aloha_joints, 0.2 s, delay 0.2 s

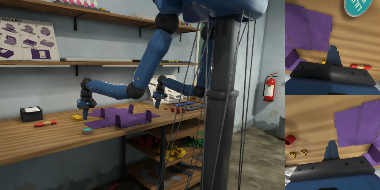R joints -4 -1 105 -3 -92 13, 478 -199 59, 22 -3 -97, 16 99 0, 0. L joints 21 19 79 7 -87 -30, 573 378 60, 22 -4 -97, 16 99 0, 0. Torso joints 732. Base. Camera -533 974 424, 70 -69 -17, -70 -71 2
[0.368, 0.339, 1.381, 0.116, -1.523, -0.525, 0.00, -0.071, -0.012, 1.835, -0.051, -1.601, 0.230, 0.00, 0.732, 0.000, 0.000, 0.000]

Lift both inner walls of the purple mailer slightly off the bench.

[0.368, 0.329, 1.254, 0.111, -1.381, -0.535, 0.00, -0.079, -0.011, 1.696, -0.051, -1.464, 0.236, 0.00, 0.732, 0.000, 0.000, 0.000]
